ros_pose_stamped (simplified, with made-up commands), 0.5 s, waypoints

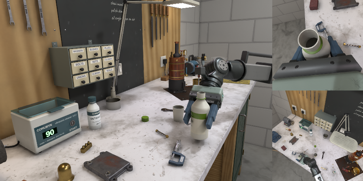R 438 793 981, 1 79 -62, 100 -1 0, 59. Camera 255 1354 1244, 57 -78 -27, -81 -58 -4
pose: {position: {x: 0.4378, y: 0.7929, z: 0.9813}, orientation: {x: -0.639, y: -0.633, z: -0.310, w: 0.308}}
gripper: {position: 0.0591}

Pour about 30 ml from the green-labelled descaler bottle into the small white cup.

pose: {position: {x: 0.4834, y: 0.7284, z: 1.0295}, orientation: {x: -0.697, y: -0.629, z: -0.299, w: 0.172}}
gripper: {position: 0.0545}
